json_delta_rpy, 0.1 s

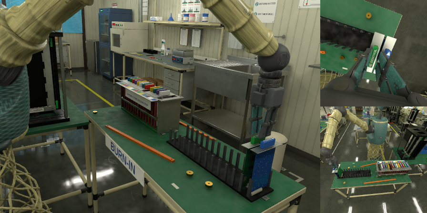R 667 -764 224, 0 0 -100, -17 -99 0, 22. Base. Camera -84 -1080 538, 65 69 -32, 73 -68 4

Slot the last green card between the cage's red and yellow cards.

{"arm": {"position": {"x": 0.2, "y": -0.3, "z": -8.1}, "rotation": {"roll": -0.1, "pitch": 0.2, "yaw": -0.2}}}
